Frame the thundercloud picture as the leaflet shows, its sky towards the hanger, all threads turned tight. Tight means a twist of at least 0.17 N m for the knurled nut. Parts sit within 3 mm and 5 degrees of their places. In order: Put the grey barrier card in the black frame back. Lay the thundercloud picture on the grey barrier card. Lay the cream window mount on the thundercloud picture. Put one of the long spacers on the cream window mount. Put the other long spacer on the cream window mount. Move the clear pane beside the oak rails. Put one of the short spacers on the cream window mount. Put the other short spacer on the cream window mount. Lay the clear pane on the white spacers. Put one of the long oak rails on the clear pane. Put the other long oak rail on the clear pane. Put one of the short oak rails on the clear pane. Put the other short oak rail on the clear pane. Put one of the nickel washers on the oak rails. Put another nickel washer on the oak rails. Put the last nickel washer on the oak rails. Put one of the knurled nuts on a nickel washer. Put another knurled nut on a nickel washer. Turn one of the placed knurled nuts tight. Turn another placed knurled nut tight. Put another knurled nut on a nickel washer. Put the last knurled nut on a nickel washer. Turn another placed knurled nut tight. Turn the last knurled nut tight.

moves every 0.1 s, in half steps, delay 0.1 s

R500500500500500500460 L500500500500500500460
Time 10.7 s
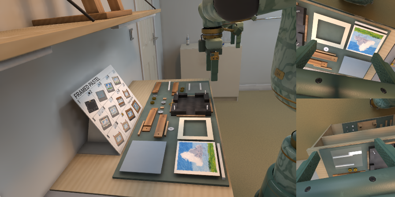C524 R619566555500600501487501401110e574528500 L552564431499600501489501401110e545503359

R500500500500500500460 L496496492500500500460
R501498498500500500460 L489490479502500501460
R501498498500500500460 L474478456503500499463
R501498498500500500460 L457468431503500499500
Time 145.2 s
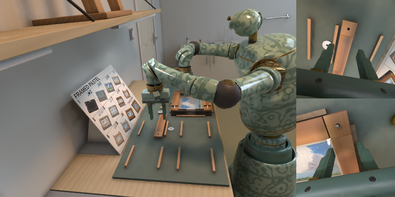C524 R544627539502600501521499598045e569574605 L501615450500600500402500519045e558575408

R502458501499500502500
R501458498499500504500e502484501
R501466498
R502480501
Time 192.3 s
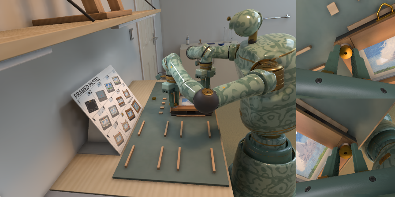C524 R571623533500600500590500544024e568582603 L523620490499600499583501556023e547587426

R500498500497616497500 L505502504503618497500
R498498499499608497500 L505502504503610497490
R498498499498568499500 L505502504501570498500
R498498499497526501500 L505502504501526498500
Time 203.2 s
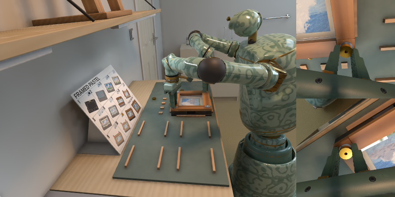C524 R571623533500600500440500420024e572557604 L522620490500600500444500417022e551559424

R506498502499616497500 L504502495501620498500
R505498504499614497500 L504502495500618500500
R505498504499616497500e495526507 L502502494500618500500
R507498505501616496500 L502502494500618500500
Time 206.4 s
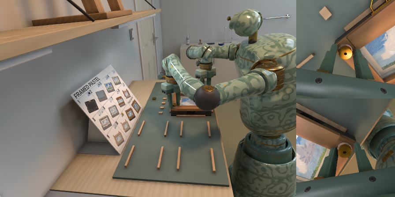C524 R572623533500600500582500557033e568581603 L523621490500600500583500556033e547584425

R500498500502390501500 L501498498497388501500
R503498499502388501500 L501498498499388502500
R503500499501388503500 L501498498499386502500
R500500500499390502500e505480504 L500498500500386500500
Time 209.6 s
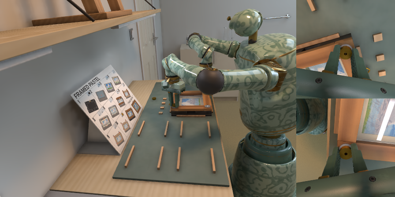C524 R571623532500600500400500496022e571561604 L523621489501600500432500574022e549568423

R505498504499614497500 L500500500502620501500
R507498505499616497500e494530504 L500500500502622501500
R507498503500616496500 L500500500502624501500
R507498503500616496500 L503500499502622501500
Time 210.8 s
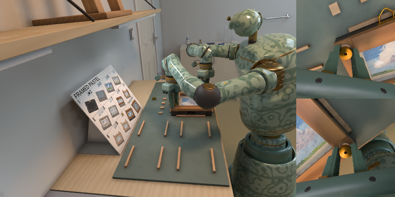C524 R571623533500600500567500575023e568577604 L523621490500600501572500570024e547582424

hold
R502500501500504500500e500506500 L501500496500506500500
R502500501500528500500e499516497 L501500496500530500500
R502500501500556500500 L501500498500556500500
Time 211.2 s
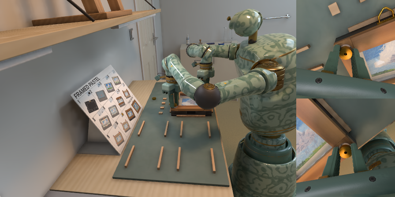C524 R571623533500600500569500572023e568577604 L523621490500600501574499567024e547583424

R500500500500570500500 L501500498500568500500
R499500502499572497500 L501500498500570500500
R500498500499572497500 L500500500500570500500
R500498500498572499500 L500500500500570500500
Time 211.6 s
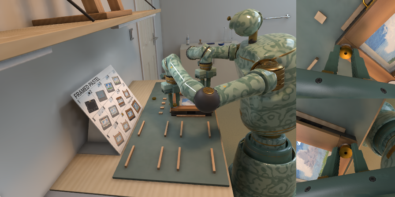C524 R571623533500600500595500530025e568581603 L523621489500600500597500523023e547586425

R500500500500570500500 L500500500502572501500
R500500500500564500500 L500500500502566501500
R499500497500540500500 L500500500500542500500
hold
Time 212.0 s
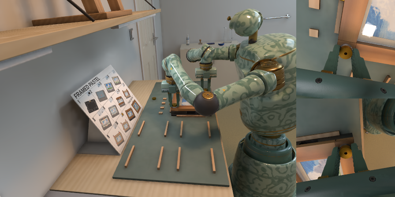C524 R572623533500600500599500483024e568586602 L523621489500600500597500476024e547591426

hold
R500500500499464502510
R500500500499424502500
R503500499501408503500
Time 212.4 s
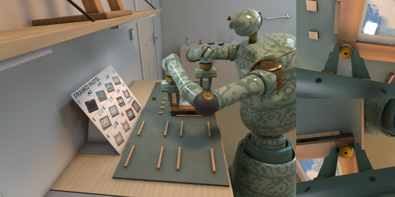C524 R571623533500600500600500499034e568585602 L523621489500600500596500473024e547591427

R501498498501408503500
R500498500502408501500
R502500501502408501500
R502500501499408502500e503480503
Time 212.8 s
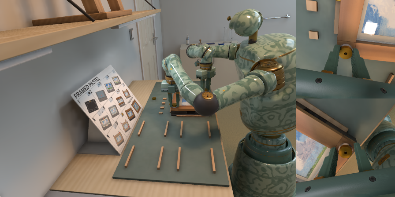C524 R571623533500600500577500563034e568579603 L523621489500600500596500473024e547591427

R500498500499410502500
R500498500502428501500
R500498500502452501479
R503500499500498500500
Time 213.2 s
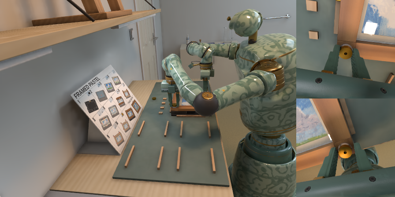C524 R571623533500600500529500596034e569574604 L523621489500600500596500473024e547591427

R502500501498542499500
R502500501498564499500
R500500500500564500500
R500500500500540500500
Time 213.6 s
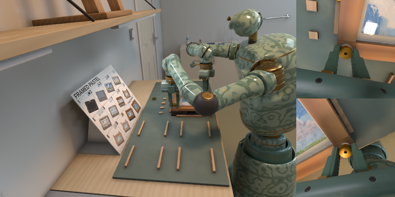C524 R571623533500600500555500583024e569575604 L523621489500600500596500473024e547591427

hold
hold
R502500501498530499500
R502500501499558497500
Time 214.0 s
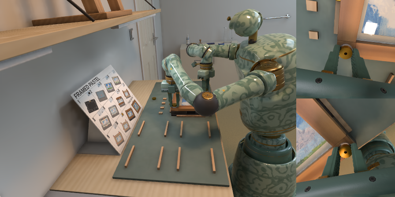C524 R571623533500600500566500575023e568577604 L523621489500600500596500473024e547591427

R499500502501568498500
R499500502500572500500e498526495
R502500501498572499500
R502500501498570499500
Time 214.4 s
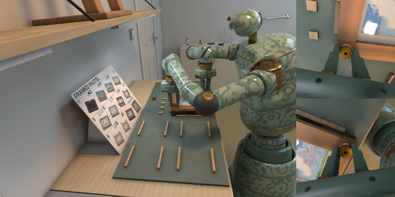C524 R571623533500600500594500533025e568581603 L523621489500600500596500473024e547591427

R500500500501570498500
R500500500501564498500
R500498500498538499500
R500498500497516501500
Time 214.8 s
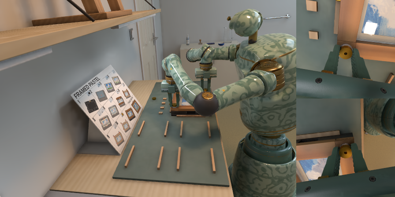C524 R571623533500600500599500486024e568585602 L523621489500600500596500473024e547591427

hold
hold
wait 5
R498498499502502501511 L500500500500500500510
hold
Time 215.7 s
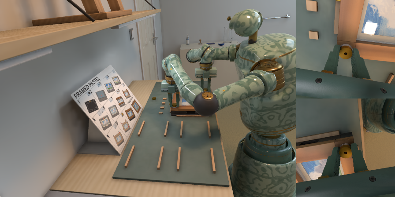C524 R571623533500600500599500483023e568586602 L523621489500600500596500473024e547591427

R500498500
hold
hold
hold
hold
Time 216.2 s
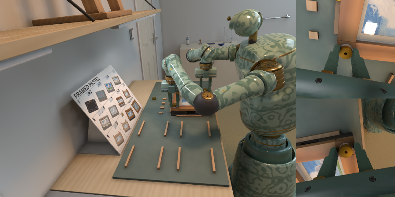C524 R571623533500600500598500483034e568586602 L523621489500600500596500473031e547591427

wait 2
R503498499 L503496499
R500490500 L502490501
R500478500498498499500 L500480500500498500500
R496472500500486500500 L494474504500488500500
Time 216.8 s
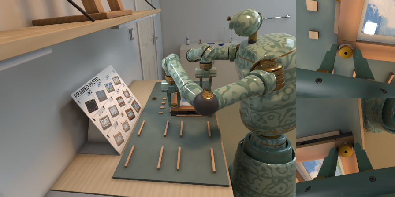C524 R571622533500600500598500483034e568585602 L523620489500600500596500473034e547591427

R487472500500468500500 L484472509500470500500
R477480498500448500500 L471478515500450500500
R467490498502430501500 L458490521500432500500
R460498498501420503500 L450496524499420502500
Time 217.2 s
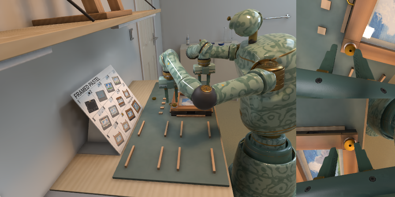C524 R568617533500600500600500505034e568579602 L519615491500600500600500494034e545585429

R458500497501414503500 L450498526499414502500
R460498498501414503500 L450498526499416502500
R460498498501414503500 L450498526499414502500
R458500497499414502500 L448500525499414502500
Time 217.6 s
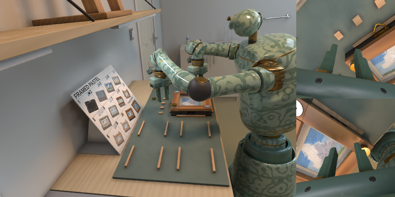C524 R559617532500600500578499563034e568572602 L508615497501600500585499553034e543579437

R458500497499412502500 L448500525499414502500
R460498498501414503500 L450498526499416502500
R460498498501414503500 L450498526499416504500
R458498497501414503500 L450498526499416504500
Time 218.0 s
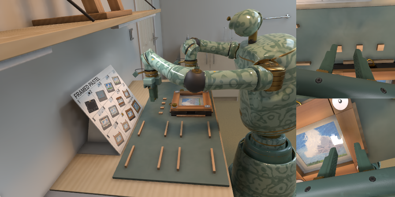C524 R550617532501600500524500597034e569567601 L497615503501600500536499593034e541574448

R458498499501414503500 L452498525499418502500
R460498498501414503500 L460498521499432502500
R460500498499412502500 L473498516499452502500
R460500498499414502500 L486498508501474503500
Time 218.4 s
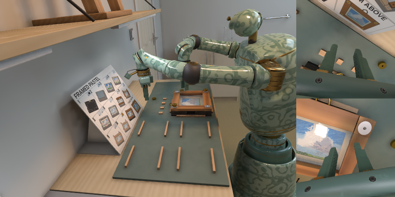C524 R541617532500600501461500592034e569563598 L487615508501600500479500598034e541571462

R460498498501418503500 L494500504501490503500
R469498497501434503500
R479498499499452502500 L502498501500500500500
R487498500499472502500
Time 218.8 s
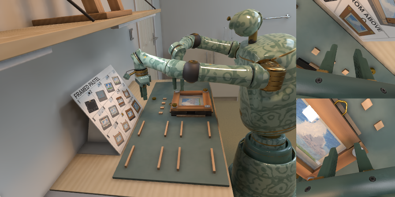C524 R533617532500600500416500555034e568560594 L484615509500600500467500594034e541571466

R496500500499488502500
hold
hold
hold
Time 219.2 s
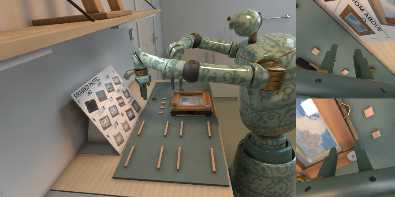C524 R531617532500600500410500543034e568560593 L485615509500600500467500594034e541571466

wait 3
R503498499
hold
hold
R502500501
B500499500
B499492500
R502498501 B498479500
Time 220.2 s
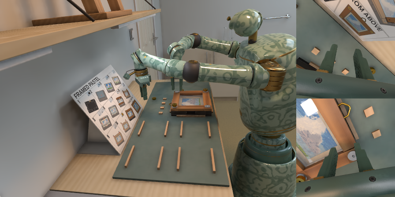C524 R531617532500600500410500544034e568560594 L485615509500600500467500594034e541571466

R503498503500500500500 L503498503 B496465501
B495454501
R503498503 B495449501
B495449501
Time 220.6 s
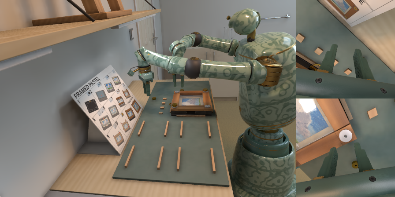C524 R536617547500600500410500544034e572560606 L489615524500600500467500594034e545571479

B495454501
B496463501
B498477500
hold
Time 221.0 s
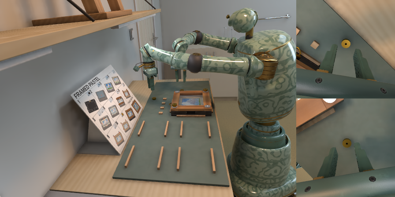C524 R541617565500600500410500543034e577560625 L495615542500600500467500594034e551571497

hold
hold
R502498501
hold
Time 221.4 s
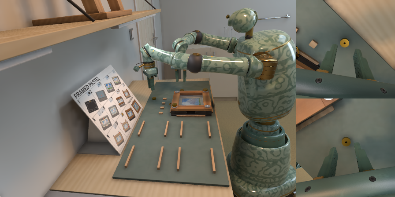C524 R541617565500600500410500543034e578560627 L495615542500600500467500594034e552571499

hold
hold
R504518501 L504516500
R505538504500502500500 L509538499
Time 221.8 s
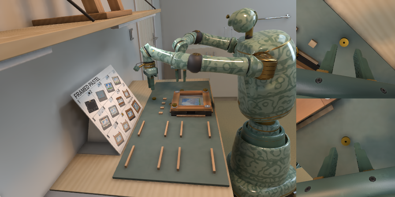C524 R541617565500600500410500543034e578560627 L495615542500600500467500594034e552571500

R504554506 L511556498
R503560503500502500500 L511562498500498500500
R504550501500502500500 L509552499
R502536501 L504536501
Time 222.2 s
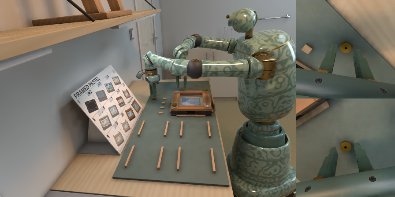C524 R542630567500600500410500545034e577566629 L497627542500600500466500594034e551577495

R502524501 L502522501
R502514501 L503514499
R502508501 L503508499
hold
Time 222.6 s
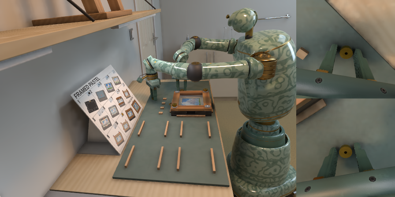C524 R542634567500600500411500545034e576570629 L497632542500600500466500594034e551581494

hold
R501498498500500500481 L502498501500500500482
hold
L500498500
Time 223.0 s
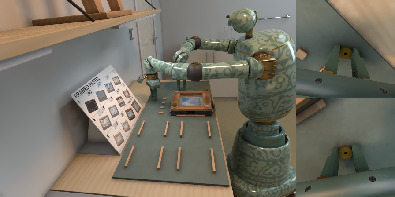C524 R542635567500600500411500545023e576570629 L497632542500600500466500594022e551581494

R502498501
hold
L503498499500500500490
R500498500500500500490
hold
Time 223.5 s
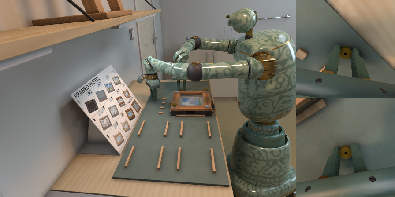C524 R542635567500600500411500545023e576570629 L497632542500600500466500594022e551581494

hold
hold
R503498499
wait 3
R502484501 L502484501
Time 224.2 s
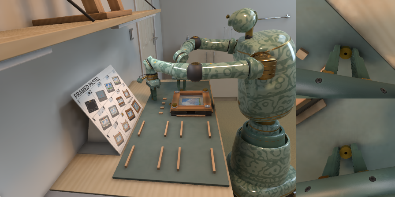C524 R542635567500600500411500545022e576570629 L497632542500600500466500594022e551581494

R502466501 L502466501
R503442499500498500500 L503440499499498502500
R499426497500490500500 L504426495500492500500
R492434493502470501500 L514432484500474500500
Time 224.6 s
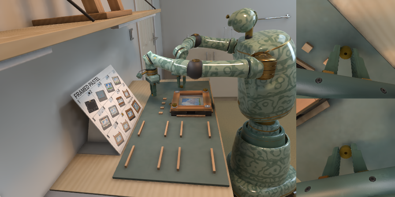C524 R542625567500600500410500543022e577566629 L497623542499600500465500594022e551577494

R484454486502450501500 L526452471498452499500e506458455
R477476476502428501500 L535476458498432499500e509458435
R473492475501414503500 L542492450501416498500e512470423
R469498474499406502500 L548498445501408498500e517472419
